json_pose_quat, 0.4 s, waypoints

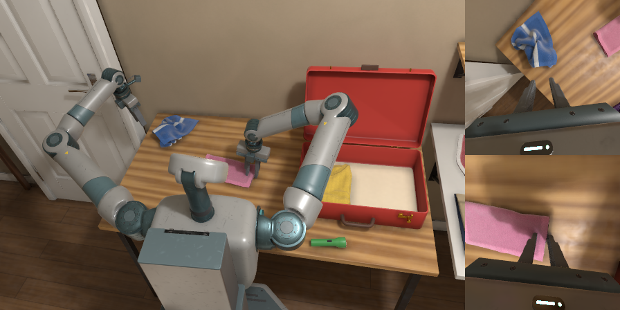R 515 -60 778, 2 12 -99, -20 -97 -12, 29. L 658 446 943, 13 -11 -99, -63 -77 0, 36. Base. Camera -574 -287 2050, 67 18 -72, 15 -98 -11
{"right": {"position": [0.515, -0.060, 0.778], "rotation": [0.060, -0.993, 0.103, -0.003], "gripper": 0.029}, "left": {"position": [0.658, 0.446, 0.943], "rotation": [0.029, 0.938, -0.335, 0.080], "gripper": 0.036}, "base": [0.000, 0.000, 0.000]}

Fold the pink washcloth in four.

{"right": {"position": [0.515, -0.060, 0.771], "rotation": [0.059, -0.993, 0.102, -0.001]}, "left": {"position": [0.658, 0.446, 0.942], "rotation": [0.026, 0.937, -0.338, 0.080]}}
